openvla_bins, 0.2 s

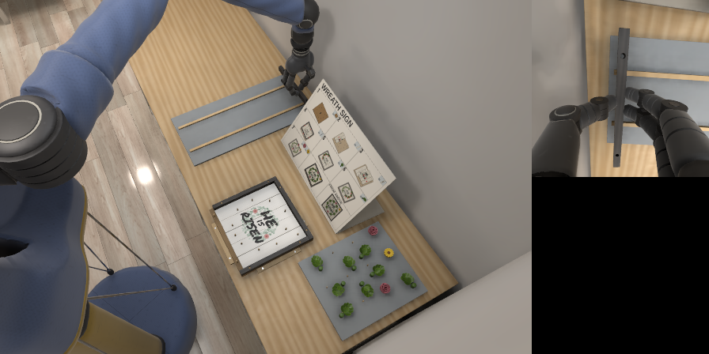R 126 -353 1490, 1 50 87, -89 41 -22, 7, tips 0 -16 175, 15 14 178, -15 14 177. Base. Camera 1187, -2 -50 -87

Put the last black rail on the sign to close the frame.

99 137 113 128 128 128 0 128 128 128 128 128 128 128 128 128 128 128 128
